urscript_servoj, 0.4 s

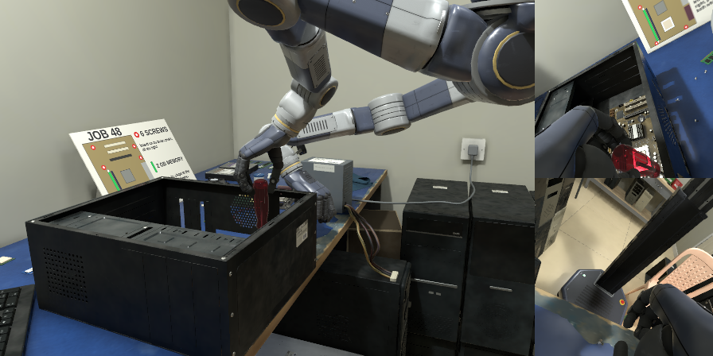R joints 2 69 -79 36 90 -109 -144, 483 -74 51, 0 0 -100, -100 2 0, 8, tips 18 31 106, 18 64 108, 6 44 74, -10 41 66, -21 39 60. L joints 28 108 -112 104 64 -69 111, 511 116 185, 1 -7 -100, -92 -40 2, 24, tips 16 -28 124, 22 -67 125, 4 -66 124, -13 -62 121, -28 -64 109. Torso joints 664. Base. Camera 33 822 411, 53 -81 -24, -84 -55 -2
servoj([0.0387, 1.1987, -1.3874, 0.6224, 1.5764, -1.9013, -2.5090]) # right
rq_move(234) # right
set_thumb([0.018, 0.031, 0.106]) # right
set_index([0.018, 0.064, 0.108]) # right
set_middle([0.006, 0.044, 0.074]) # right
set_ring([-0.010, 0.041, 0.066]) # right
set_little([-0.021, 0.039, 0.060]) # right
servoj([0.4854, 1.8876, -1.9554, 1.8217, 1.1218, -1.2069, 1.9307]) # left
rq_move(192) # left
set_thumb([0.016, -0.028, 0.124]) # left
set_index([0.022, -0.067, 0.125]) # left
set_middle([0.004, -0.066, 0.124]) # left
set_ring([-0.013, -0.062, 0.121]) # left
set_little([-0.028, -0.064, 0.109]) # left
set_torso([0.664])
set_base([0.000, 0.000, 0.0000])

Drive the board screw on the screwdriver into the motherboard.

servoj([0.0386, 1.1997, -1.3872, 0.6217, 1.5767, -1.9024, -2.5093]) # right
rq_move(232) # right
set_thumb([0.018, 0.030, 0.107]) # right
set_index([0.018, 0.063, 0.108]) # right
set_little([-0.021, 0.039, 0.059]) # right
servoj([0.7696, 1.7713, -1.8651, 1.8596, 1.0862, -0.7893, 1.1440]) # left
rq_move(232) # left
set_thumb([0.020, -0.059, 0.112]) # left
set_index([0.020, -0.044, 0.116]) # left
set_middle([0.005, -0.058, 0.122]) # left
set_base([0.000, 0.000, 0.0001])
